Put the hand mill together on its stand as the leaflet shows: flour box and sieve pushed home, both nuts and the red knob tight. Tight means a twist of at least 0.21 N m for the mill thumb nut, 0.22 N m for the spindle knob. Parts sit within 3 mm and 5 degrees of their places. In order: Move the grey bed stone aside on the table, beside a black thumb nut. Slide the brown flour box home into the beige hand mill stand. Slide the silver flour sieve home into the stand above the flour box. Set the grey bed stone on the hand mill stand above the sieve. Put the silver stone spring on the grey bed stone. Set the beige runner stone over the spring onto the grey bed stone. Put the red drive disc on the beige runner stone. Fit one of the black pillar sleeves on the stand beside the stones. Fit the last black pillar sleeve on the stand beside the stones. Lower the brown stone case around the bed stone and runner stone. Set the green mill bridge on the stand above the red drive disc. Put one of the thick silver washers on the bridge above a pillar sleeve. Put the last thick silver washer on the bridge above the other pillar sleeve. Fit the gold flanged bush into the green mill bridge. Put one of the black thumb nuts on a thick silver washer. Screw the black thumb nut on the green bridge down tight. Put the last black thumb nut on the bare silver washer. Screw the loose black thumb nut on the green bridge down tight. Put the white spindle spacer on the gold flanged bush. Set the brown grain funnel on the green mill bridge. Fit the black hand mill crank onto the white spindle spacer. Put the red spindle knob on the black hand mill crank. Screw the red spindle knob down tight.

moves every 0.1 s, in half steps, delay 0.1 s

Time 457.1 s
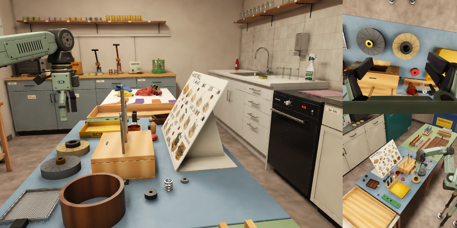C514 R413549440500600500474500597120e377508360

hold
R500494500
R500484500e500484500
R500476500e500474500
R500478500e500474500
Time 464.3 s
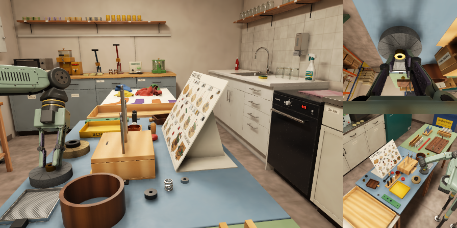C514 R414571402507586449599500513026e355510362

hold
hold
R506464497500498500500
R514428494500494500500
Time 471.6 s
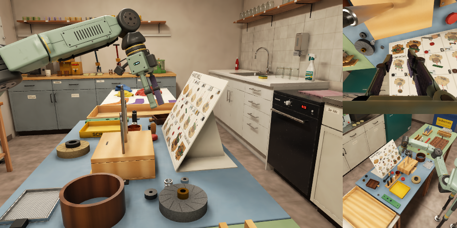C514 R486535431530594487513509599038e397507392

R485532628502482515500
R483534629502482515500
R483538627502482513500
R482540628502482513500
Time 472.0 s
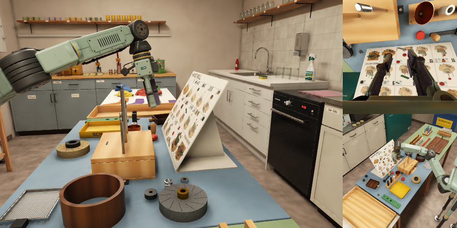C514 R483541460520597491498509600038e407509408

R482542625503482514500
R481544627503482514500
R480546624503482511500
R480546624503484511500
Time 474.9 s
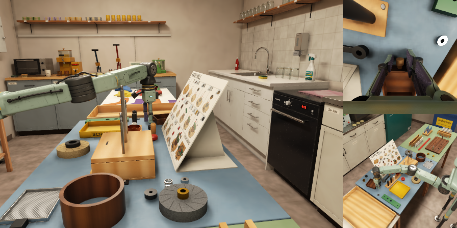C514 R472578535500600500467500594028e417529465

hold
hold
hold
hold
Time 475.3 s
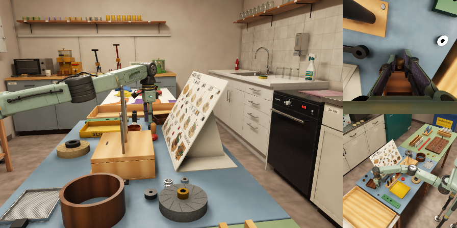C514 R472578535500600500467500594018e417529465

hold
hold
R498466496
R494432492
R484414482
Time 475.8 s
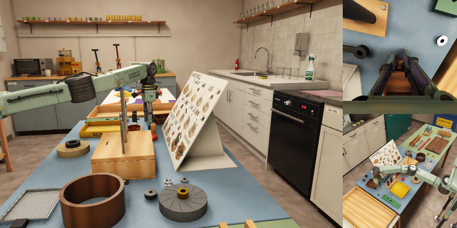C514 R472576535500600500467500594018e416528465

R471418473500502500500
R456428465
R445442462499502501500
R429452459499504501500
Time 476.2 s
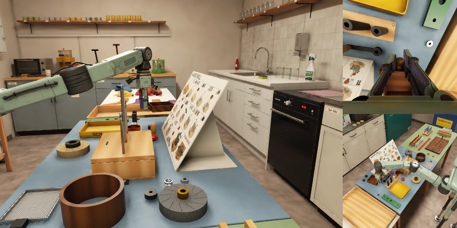C514 R466558530501600500468500595018e416519457

R419460458
R408470452500504503500
R400478448500504503500
R396488441500504503500
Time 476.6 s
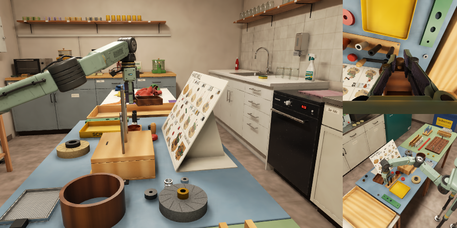C514 R449550521501600500470500595018e416514440

R396494439499504504500
R400500434499506504500
R404502430499506504500
R412506424500506503500
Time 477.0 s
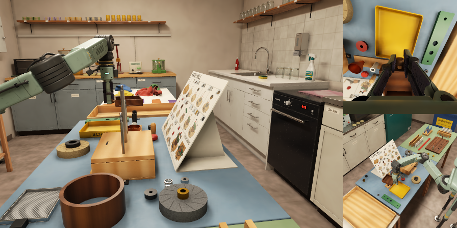C514 R427548508500600500473500596018e413512422

R421510421500504503500
R432512418499504504500
R440512414499504504500e450492413
R447512410499506501500e440490406
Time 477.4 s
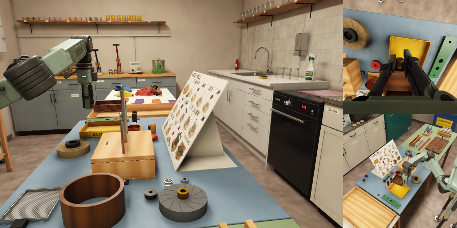C514 R410550491499600500476500597018e407514404

R453512404499506501500e440512406
R464514401500504503500e427514405
R472518398500504503500e409508404
R481518392499504501500e393504406
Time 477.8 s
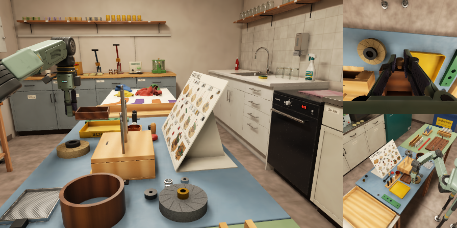C514 R400553471499600500480500598018e393514384

R489518391499504501500e385508415
R499522387499504501500e374508424
R507528384499504501500e369506435
R516532383499504501500e379512451
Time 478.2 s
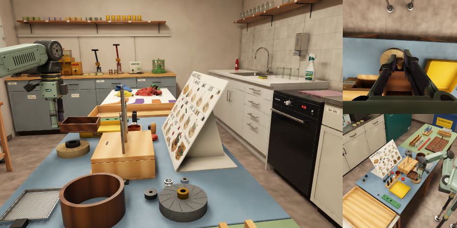C514 R397557447498600500483500599018e368516364

R521538389500504500500e388506467
R527546397499504499500e413514476
R527550416e447528484
R521550445499502499500
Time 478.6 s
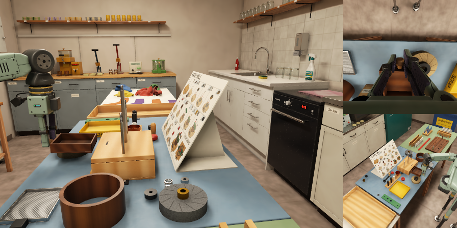C514 R402565423497600500486499599018e345519356

R515546473
R507528490
hold
hold
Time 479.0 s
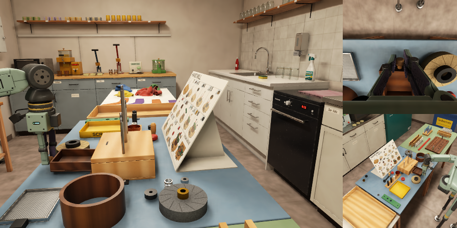C514 R404574415497600500487500599018e341525354

hold
R507504501498498493500
R514510499499498486500
R518508501
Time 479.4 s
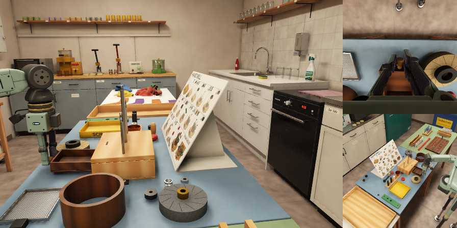C514 R405575415499600499486501599018e341525354

R527502503
R541500506
R554500507
R565498509
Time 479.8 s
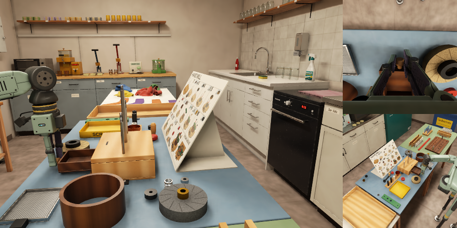C514 R411576416503600499486501599018e344526354

R570498510
R573500510
R571500509
R558500508
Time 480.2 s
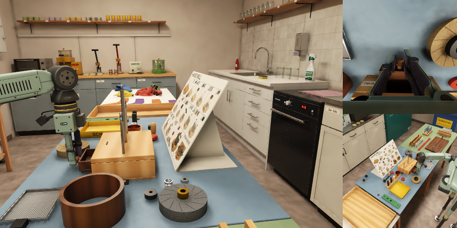C514 R426576417503600499486501599018e358525358

R540500504
R524500503
R514500502
R507500501
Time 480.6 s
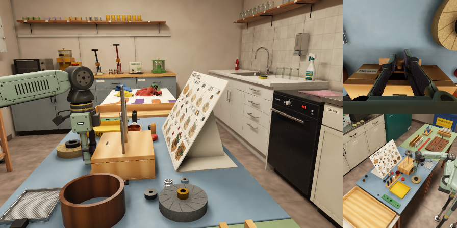C514 R435576419503600499486501599018e366525361

R503498500
hold
hold
R500500500500500500512
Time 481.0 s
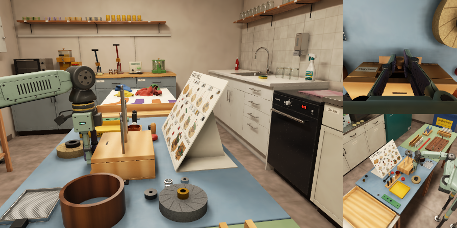C514 R436576419503600499486501599018e366525361

hold
hold
hold
hold
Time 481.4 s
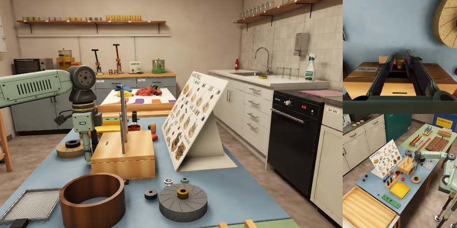C514 R436576419503600499486501599030e366525361

hold
R491478495500500500512
R481458485500502500500
R482456461500516500500
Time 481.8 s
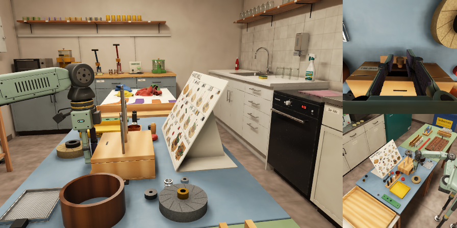C514 R435573418503600499486501599035e365524361

R486466438501532501500
R489478418501546501500
R487488411501556501500
R487494408501562501500e444486489
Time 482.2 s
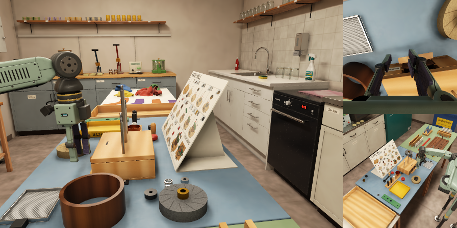C514 R432566404503600499512500599042e356521358

R487498411501564501500
R486500416501566501500
R487502420501566501500
R487504420499564501500
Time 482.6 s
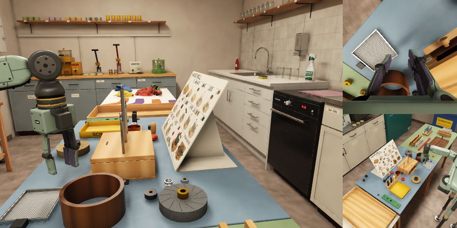C514 R429566385502600500557499582042e345519356

R486506418499564501500
R486510416500564500500
R487512414500562500500
R487514411500560503500
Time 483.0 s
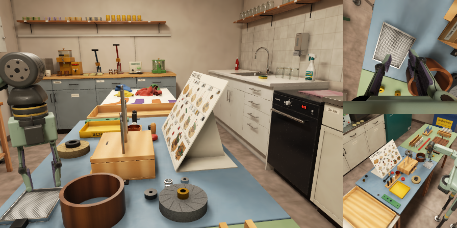C514 R426567367501600500589499546042e338518355

R487516414500554503500
R487520425500538500500
R489520444499522499500
R495512470497510500500
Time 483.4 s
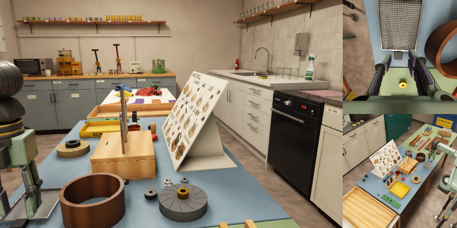C514 R423571350500600501599500513042e334520355

R498504490
hold
hold
R500518500
R501536499
